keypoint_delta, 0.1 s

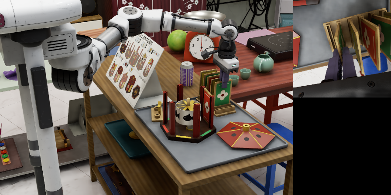R 279 767 1685, -3 100 7, -39 -8 92, 4. Base. Camera 894, -1 44 90, 100 2 0

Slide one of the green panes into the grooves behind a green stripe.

R500497500498500504502500496 B500500500
